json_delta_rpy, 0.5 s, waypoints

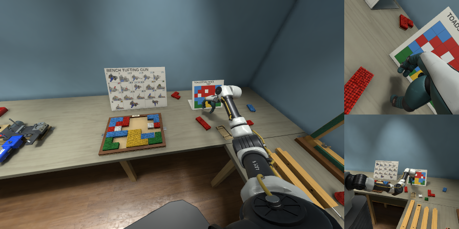R 564 -560 73, 1 0 -100, 99 11 0, 49, tips 15 15 124, 24 79 125, 6 79 125, -10 40 66, -21 39 59. Base. Head -26 38. Camera 125 -42 600, 64 -34 -69, -43 -90 5

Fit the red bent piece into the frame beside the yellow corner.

{"arm": {"position": {"x": -0.2, "y": 0.3, "z": 0.1}, "thumb": {"thumb_x": -0.1, "thumb_y": -1.3, "thumb_z": 0.4}, "index": {"index_x": 0.0, "index_y": -0.5, "index_z": 0.2}, "middle": {"middle_x": 0.0, "middle_y": -0.6, "middle_z": 0.4}, "ring": {"ring_x": 0.1, "ring_y": 0.1, "ring_z": -0.4}, "little": {"little_x": -0.4, "little_y": 0.1, "little_z": -0.4}}, "base": {"forward": -15.9, "left": -92.6, "turn_left": -11.3}}
